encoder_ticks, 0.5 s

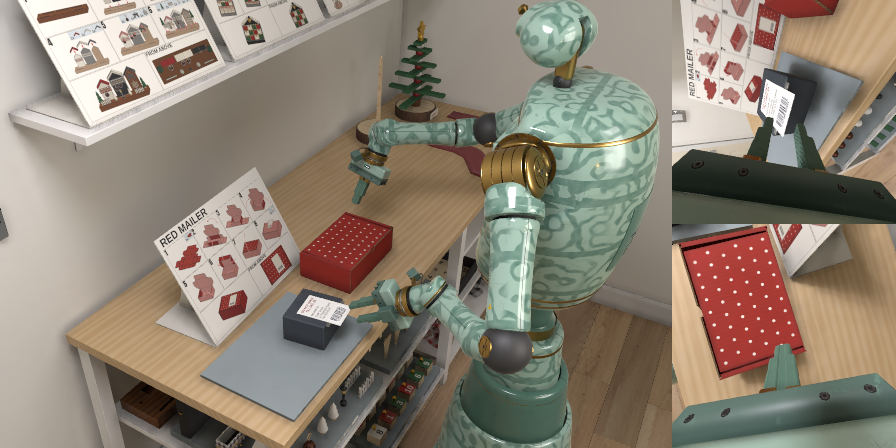R joints 50 22 -51 66 83 -80 -37, 571 -132 144, 20 37 -91, 98 -9 18, 0. L joints -22 38 -32 119 -30 -58 8, 339 267 110, 86 12 -50, -49 -8 -87, 30. Torso joints 447. Base. Camera -242 1354 1143, 43 -72 -54, -86 -52 1
2618,2294,1468,2794,2991,1136,1631,0,1800,2486,1685,3403,1701,1385,2137,30,447,0,0,2048

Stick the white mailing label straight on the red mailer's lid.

2618,2294,1468,2794,2991,1136,1632,0,1875,2470,1675,3314,1714,1437,2124,31,447,0,0,2048
